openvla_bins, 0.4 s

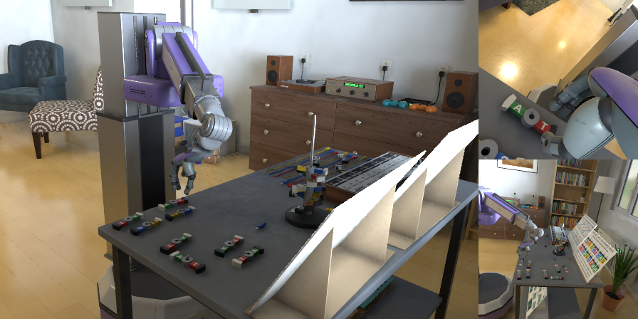R -170 85 1256, -9 97 23, -73 -23 64, 30, tips 15 25 122, 23 69 122, 7 70 123, -9 31 78, -18 32 70. Base. Camera 525, 3 -95 -31

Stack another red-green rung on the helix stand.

124 131 129 127 135 131 82 128 128 128 128 128 128 128 128 128 128 128 128 128 128 128 128 128 128
